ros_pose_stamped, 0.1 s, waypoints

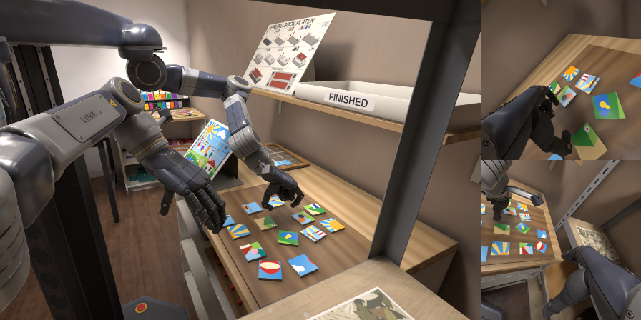R 343 -81 175, 0 0 -100, 100 0 0, 96, tips 15 -12 123, 21 106 124, 4 106 125, -13 107 122, -28 104 102. L 497 187 46, -1 0 -100, -88 -48 0, 36, tips 15 -12 112, 15 -82 113, 6 -43 74, -10 -41 66, -21 -39 60. Base. Camera 535 -444 458, -23 89 -39, 97 26 1
right_pose: {position: {x: 0.3433, y: -0.0806, z: 0.1745}, orientation: {x: -0.707, y: -0.707, z: 0.001, w: 0.001}}
right_gripper: {position: 0.0960}
right_thumb: {thumb_x: 0.0150, thumb_y: -0.0120, thumb_z: 0.1231}
right_index: {index_x: 0.0211, index_y: 0.1057, index_z: 0.1242}
right_middle: {middle_x: 0.0039, middle_y: 0.1063, middle_z: 0.1253}
right_ring: {ring_x: -0.0126, ring_y: 0.1067, ring_z: 0.1216}
right_little: {little_x: -0.0281, little_y: 0.1044, little_z: 0.1022}
left_pose: {position: {x: 0.4969, y: 0.1867, z: 0.0457}, orientation: {x: 0.860, y: -0.510, z: -0.004, w: 0.000}}
left_gripper: {position: 0.0361}
left_thumb: {thumb_x: 0.0151, thumb_y: -0.0117, thumb_z: 0.1119}
left_index: {index_x: 0.0152, index_y: -0.0820, index_z: 0.1130}
left_middle: {middle_x: 0.0062, middle_y: -0.0435, middle_z: 0.0739}
left_ring: {ring_x: -0.0095, ring_y: -0.0406, ring_z: 0.0656}
left_little: {little_x: -0.0209, little_y: -0.0390, little_z: 0.0597}
base: {forward: 0.0000, left: 0.0000, turn_left: 0.000}

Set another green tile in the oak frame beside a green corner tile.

right_pose: {position: {x: 0.3432, y: -0.0806, z: 0.1743}, orientation: {x: -0.707, y: -0.707, z: 0.000, w: 0.001}}
left_pose: {position: {x: 0.5220, y: 0.1097, z: 0.0364}, orientation: {x: 0.746, y: -0.665, z: 0.000, w: 0.001}}
left_gripper: {position: 0.0367}
left_thumb: {thumb_x: 0.0151, thumb_y: -0.0112, thumb_z: 0.1121}
left_index: {index_x: 0.0152, index_y: -0.0820, index_z: 0.1131}
left_middle: {middle_x: 0.0062, middle_y: -0.0436, middle_z: 0.0737}
left_ring: {ring_x: -0.0096, ring_y: -0.0407, ring_z: 0.0650}
left_little: {little_x: -0.0209, little_y: -0.0392, little_z: 0.0600}
base: {forward: 0.0003, left: 0.0001, turn_left: 0.000}
